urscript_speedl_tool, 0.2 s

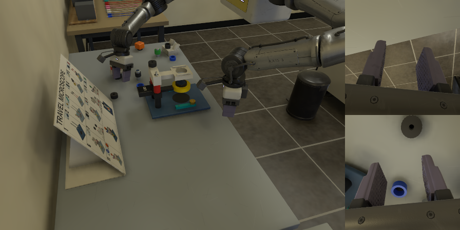R -236 601 1000, -10 97 -23, -81 5 58, 50. L 186 535 683, 0 100 0, 19 0 98, 44. Base. Camera 694, 0 64 77, 100 1 0

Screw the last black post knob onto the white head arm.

speedl(in_tool([-0.019, 0.082, 0.134, 0.03, 0.16, -0.61]), a=5) # right
rq_move(119) # right
speedl(in_tool([0.000, 0.000, 0.000, 0.00, 0.00, 0.00]), a=5) # left
rq_move(137) # left
set_base([0.000, 0.000, 0.00])
